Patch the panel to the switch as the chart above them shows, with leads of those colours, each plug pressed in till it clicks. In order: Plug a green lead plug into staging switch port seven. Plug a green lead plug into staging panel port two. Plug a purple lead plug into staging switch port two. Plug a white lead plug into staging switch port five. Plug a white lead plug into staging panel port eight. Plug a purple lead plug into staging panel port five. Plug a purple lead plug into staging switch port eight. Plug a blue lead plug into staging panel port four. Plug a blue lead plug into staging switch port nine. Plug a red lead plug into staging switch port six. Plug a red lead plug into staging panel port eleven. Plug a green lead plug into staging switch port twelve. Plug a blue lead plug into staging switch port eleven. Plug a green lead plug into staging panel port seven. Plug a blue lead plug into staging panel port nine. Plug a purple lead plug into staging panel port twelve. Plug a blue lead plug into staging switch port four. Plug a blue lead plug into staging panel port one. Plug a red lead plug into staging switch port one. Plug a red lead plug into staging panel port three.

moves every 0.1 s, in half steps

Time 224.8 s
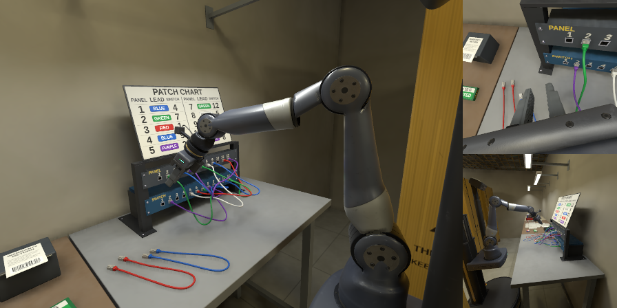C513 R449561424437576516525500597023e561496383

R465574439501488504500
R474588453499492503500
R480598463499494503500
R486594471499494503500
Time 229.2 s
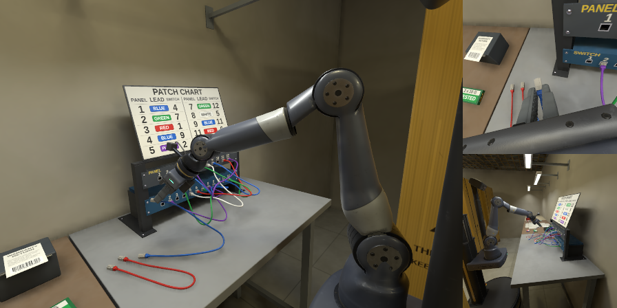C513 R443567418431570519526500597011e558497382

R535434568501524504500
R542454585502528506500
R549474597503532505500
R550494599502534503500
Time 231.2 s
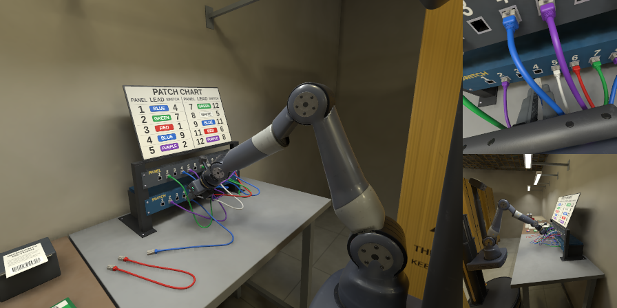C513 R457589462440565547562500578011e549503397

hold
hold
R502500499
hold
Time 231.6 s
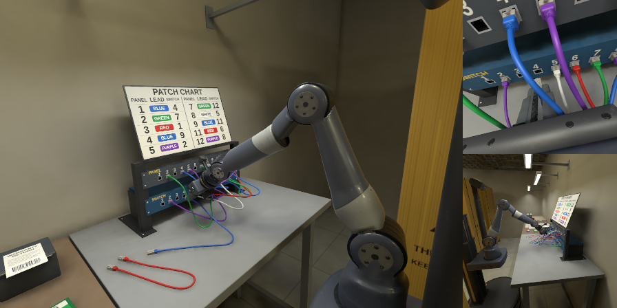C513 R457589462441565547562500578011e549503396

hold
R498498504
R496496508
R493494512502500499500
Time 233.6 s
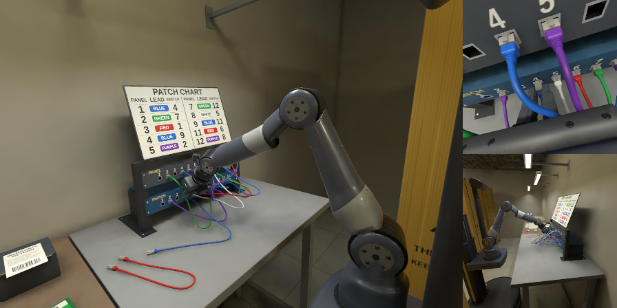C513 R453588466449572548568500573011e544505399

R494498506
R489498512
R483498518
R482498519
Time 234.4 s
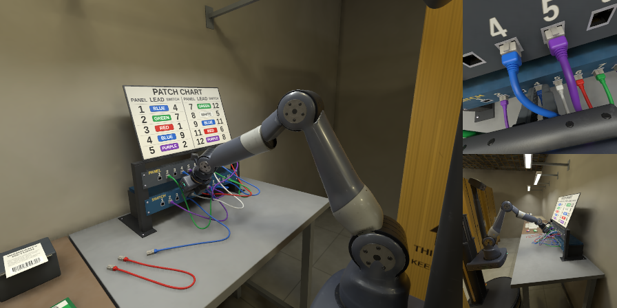C513 R452588467450572548568500573011e543506400

R499498503
R501498502
R501498502
hold
hold
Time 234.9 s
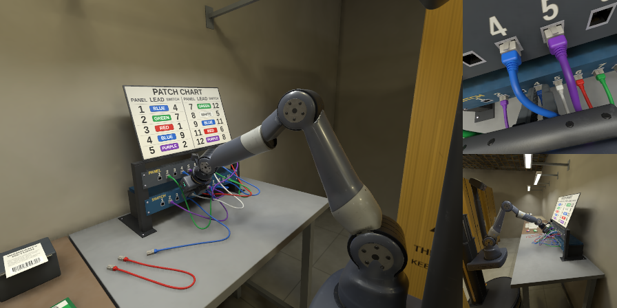C513 R452588467449571548568500573011e543506399

R501498502499502498510
R501498502499502498509
hold
hold
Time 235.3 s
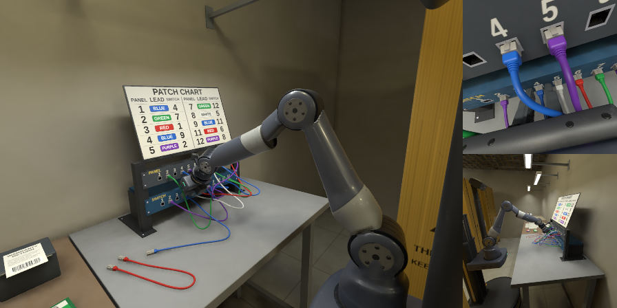C513 R452588467450571549569499572019e543506399

R505492497
R516476487
R525456476
R532438469
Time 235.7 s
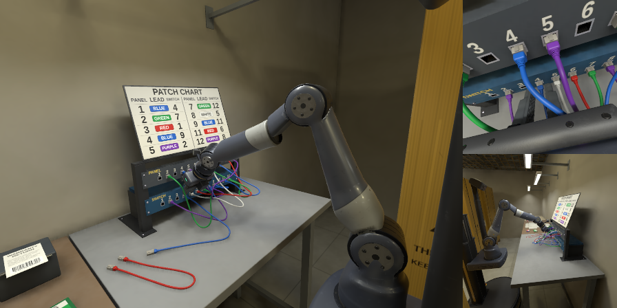C513 R456582464450572548569499572019e547503396

R534426468
R531420475
R524418475499496498500
R516420470499492498500
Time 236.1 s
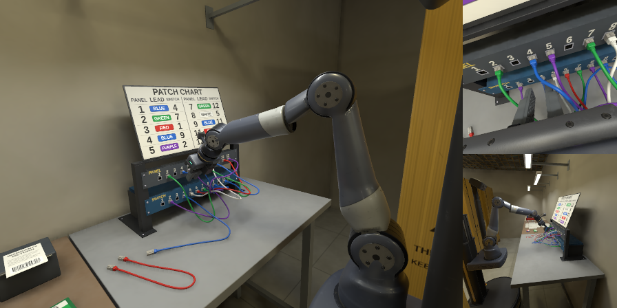C513 R461565457449572547567499574020e558498389

R498434453499478496500
R475460433500458493500
R460484417498444489503
R456492412498440489503
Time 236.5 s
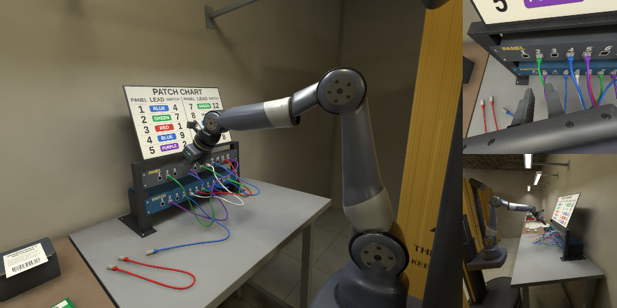C513 R455557442441576528540497592023e562496386

R457496413500440488500
R456502412502438489500
R458520415503440491500
R462542417503444491500
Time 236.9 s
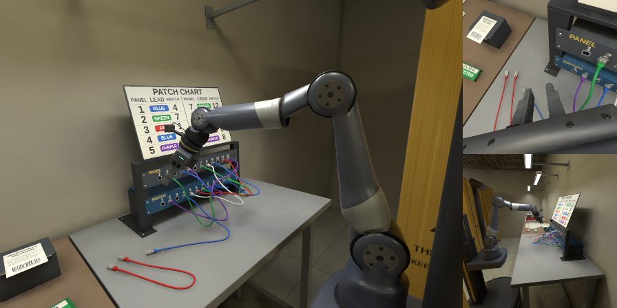C513 R446560423441581503496493600023e556498386

R469564432504452492500
R478582445504462495500
R485594459502472496500
R489598469501478497500
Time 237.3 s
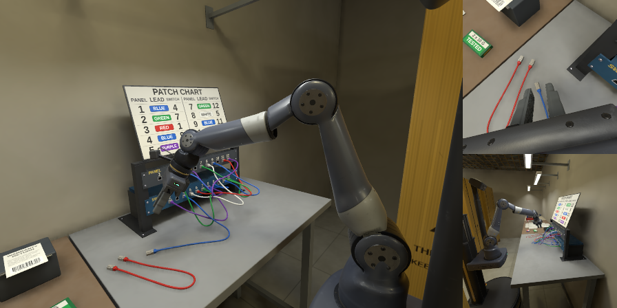C513 R440578412445583490469491595023e547501388

R494592476502482499500
R495582482502486499500
R498568489502492499500
R501552497
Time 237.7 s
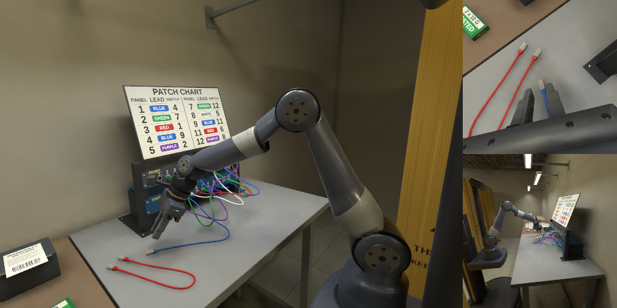C513 R439596408447584486461490591023e539506390

R503536501
hold
R501500502500500500500
hold
R503498501
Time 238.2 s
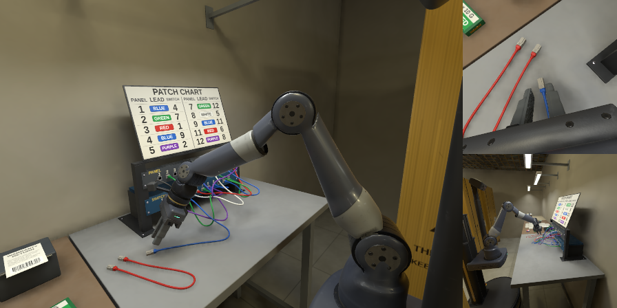C513 R439599408447584486461490591023e537507391

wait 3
R504496502
hold
R503498501
hold
R502502499
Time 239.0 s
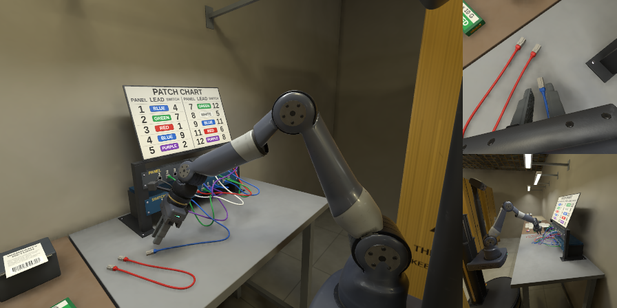C513 R439599409447584486461490591023e538507391

R497516499501502497500
R494530502502502496500
R494532502503502498500
R497530502502502499500
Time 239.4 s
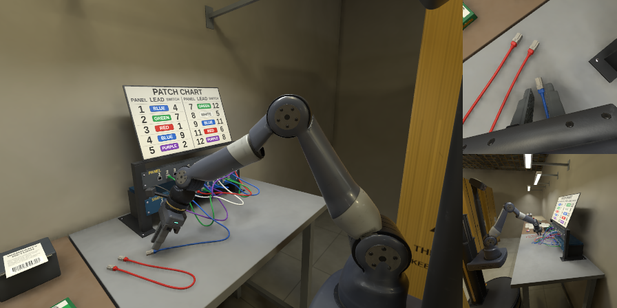C513 R438604409449585488462490592023e534509392

R498526501
R501522502
R503514501
hold
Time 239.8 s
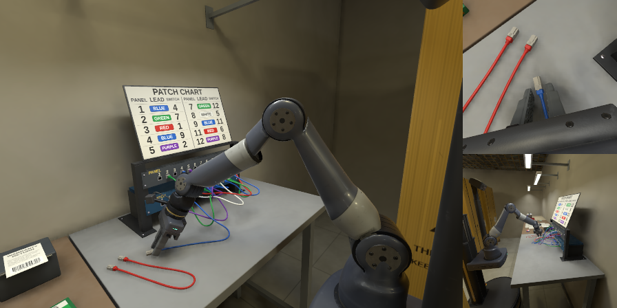C513 R437608409449585488462490592023e532511392

hold
R503504501502500499478
hold
hold
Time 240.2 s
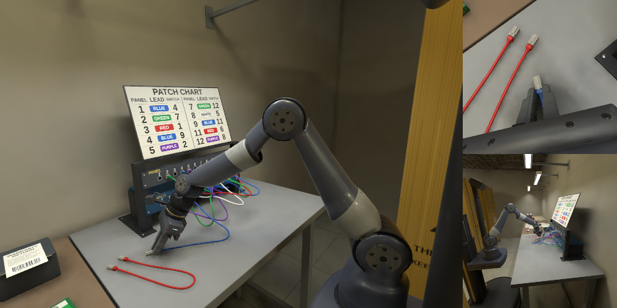C513 R437609409449585488462490592011e532511392

R501504504
hold
R502504503500502500500
hold
hold
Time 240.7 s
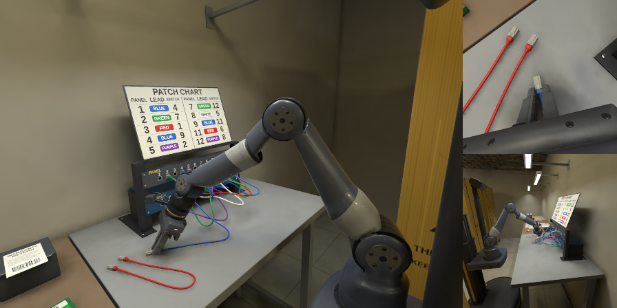C513 R437609409449585488463490592011e532511392

R501484504
R501460504
R502434506500504500500
R504418509499510498500
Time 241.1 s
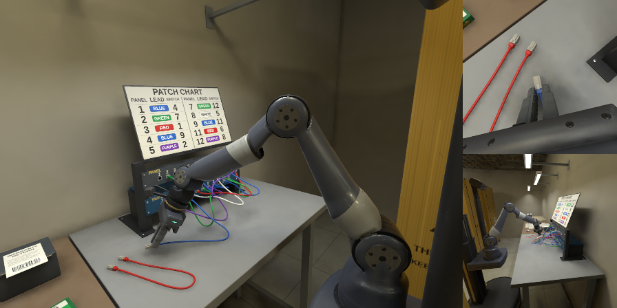C513 R437601410449585489464490593011e535508391

R507406517499518498500
R508402523497522499500
R510400527497526499500
R510402529497528499500
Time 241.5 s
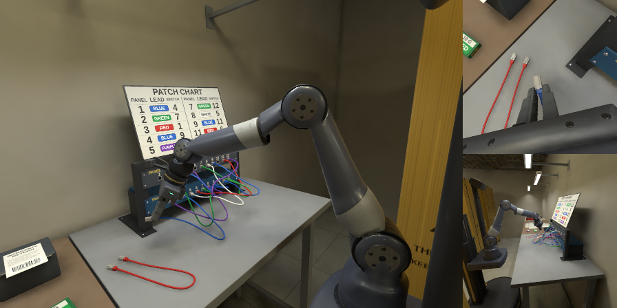C513 R439580414449586496479492597011e543503389

R510406534497532499500
R512408540496538498500
R515422545494546499500
R518438553494554499500
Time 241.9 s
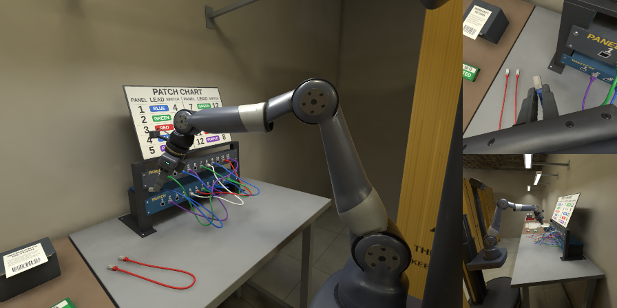C513 R441561423450586508508496600011e548501388

R520462559494558502500
R520484559494558502500
R517500556494554502500
R512510552497548502500
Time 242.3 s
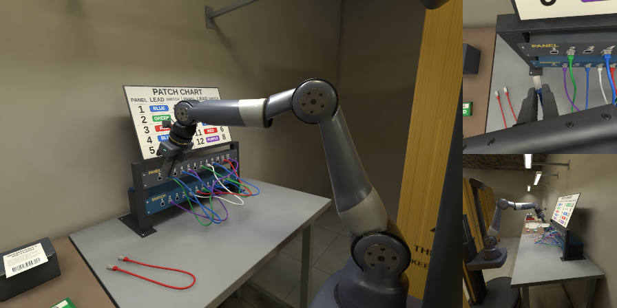C513 R445556435456587523548501588011e548501389

R502522544497534502500
R492530532498518501500
R487532523500506500500
R487530516500502500500
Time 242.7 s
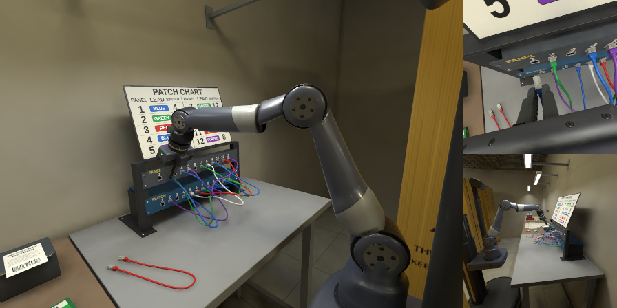C513 R443562443460587529562502578011e543504392

R494518509
hold
hold
hold
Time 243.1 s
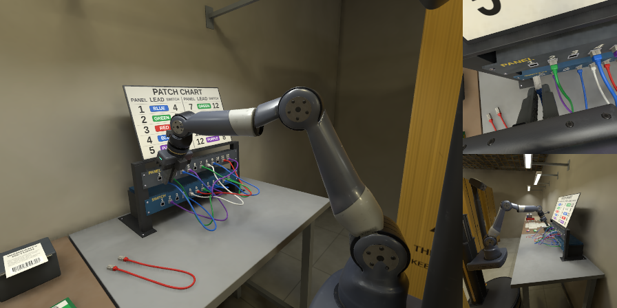C513 R442565444460587529562502578011e542505392

hold
hold
R494494506507498507500
R486492512513496513500
R486494512
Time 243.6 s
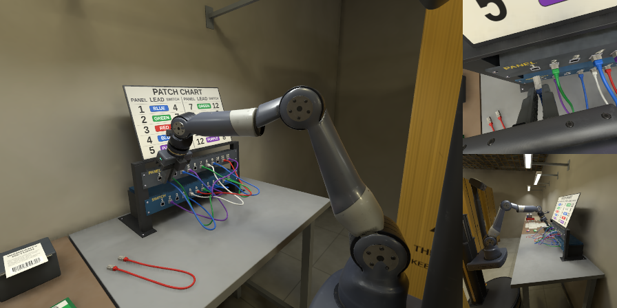C513 R440564445456584533561501579011e542504392

R489494512
R492496510501500502500
R494498506
R498502504
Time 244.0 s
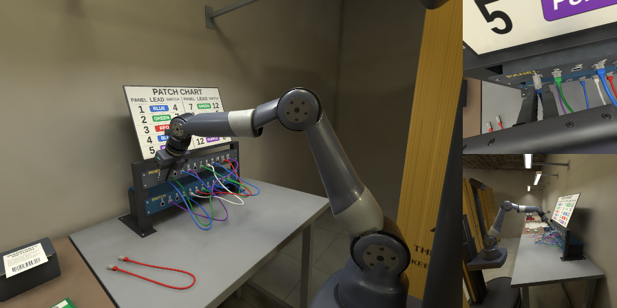C513 R438564447455583534561501579011e541505393

R499506506
R500506507
R502502511
R499500510498504497500
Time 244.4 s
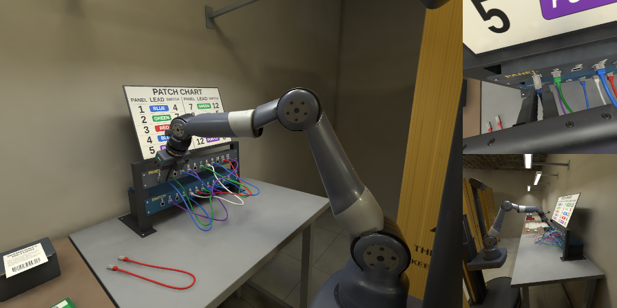C513 R439564447455583533560501580011e541505393

R494498509497510495500
R492496505495512492500
R488496508492512491500
R484496513495508496500
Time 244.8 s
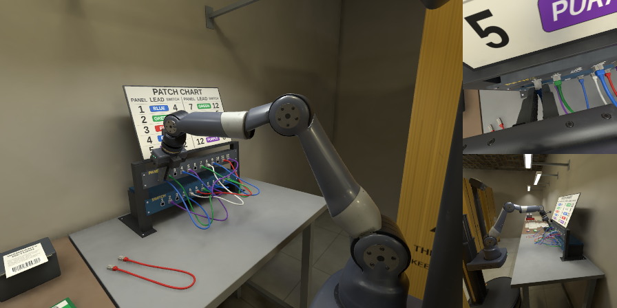C513 R437564448463587532567501574011e535509395

R484498515
R482498519
R483500518502500503500
R487500516
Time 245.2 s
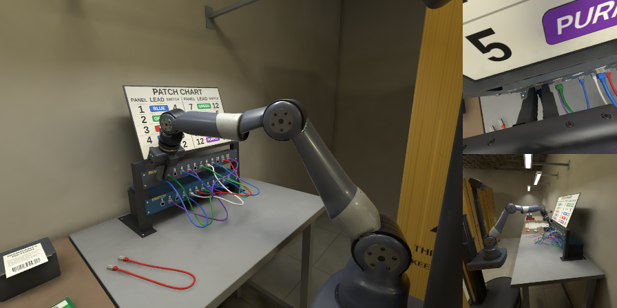C513 R436564449465588531568501574011e532512397

hold
R493500507
R499500503
hold
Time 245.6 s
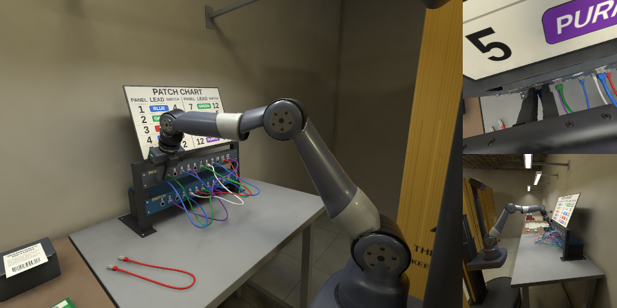C513 R436564449464588532568501573011e533511396

R499498503
hold
hold
R499498503501500502510
R499498503501500502509
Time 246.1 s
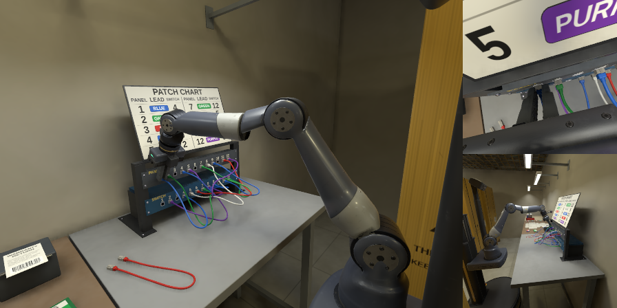C513 R436564449464587532568501574011e534511396

hold
hold
R505490497
R513472491
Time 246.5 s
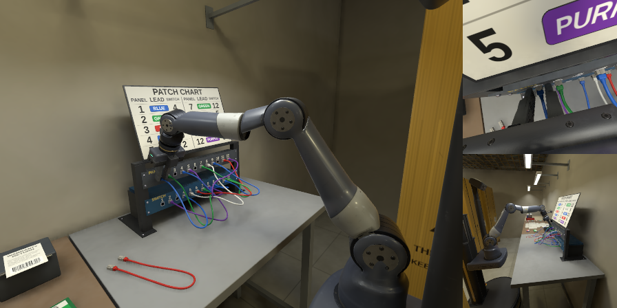C513 R436563449463587533568501574020e534510396

R514458474501498502500
R507454452502492503500
R493466431506486506503
R475488418507482507500
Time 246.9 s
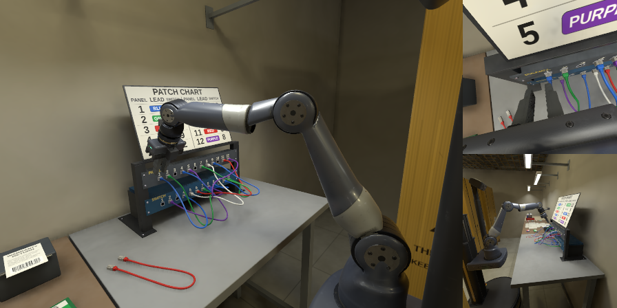C513 R436555440459585533564501577023e539506391

R463514414508480509500
R462534417507482510500
R467550424507482510500
R473562434505484508500
